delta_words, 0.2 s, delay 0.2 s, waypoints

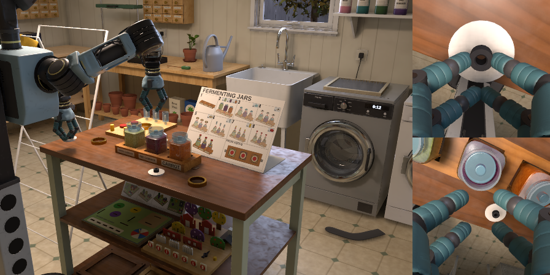R -211 448 1606, 0 100 0, 99 0 -17, 22, tips 19 -19 131, 19 19 131, -19 19 131, -19 -19 131. L -613 611 1700, 1 100 0, 99 0 -17, 15, tips 18 15 130, 19 -16 131, -19 -6 127, -19 6 127. Base. Camera 678, 0 34 94, 100 -1 0

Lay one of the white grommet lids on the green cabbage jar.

R right 0 tipaway 1 open 1t500499500i500500500m500500500r500500500 L left 41 up 95 away 35 ccw 13 close 14t500489495i500517492m500505497r500494497 B500501500
